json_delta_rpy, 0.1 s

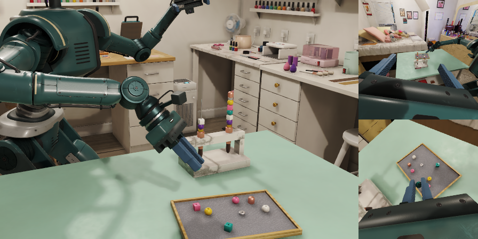R 522 -455 111, 69 -12 -71, -17 -99 0, 16. L 450 288 421, 27 -96 -10, -95 -24 -22, 110. Base. Camera 569 -1219 470, -11 94 -32, 99 11 0

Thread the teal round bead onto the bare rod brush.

{"right": {"position": {"x": -1.9, "y": 20.8, "z": 12.9}, "rotation": {"roll": -0.1, "pitch": 0.0, "yaw": 3.6}, "grip": 0.11}}
